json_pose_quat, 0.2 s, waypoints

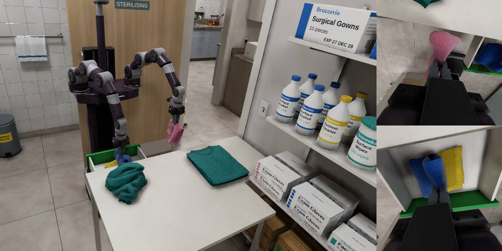R 476 -43 805, -1 -1 -100, 3 -100 1, 8. L 504 326 980, -1 0 -100, -1 -100 0, 11. Base. Camera 1825 -456 1815, -73 49 -48, 51 86 10
{"right": {"position": [0.476, -0.043, 0.805], "rotation": [0.004, 1.000, 0.015, -0.005], "gripper": 0.008}, "left": {"position": [0.504, 0.326, 0.980], "rotation": [0.001, 1.000, -0.004, -0.003], "gripper": 0.011}, "base": [0.000, 0.000, 0.000]}

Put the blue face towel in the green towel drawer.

{"right": {"position": [0.477, -0.060, 0.787], "rotation": [0.004, 1.000, 0.014, -0.003], "gripper": 0.000}, "left": {"position": [0.504, 0.326, 0.981], "rotation": [0.000, 1.000, -0.002, -0.003], "gripper": 0.000}}
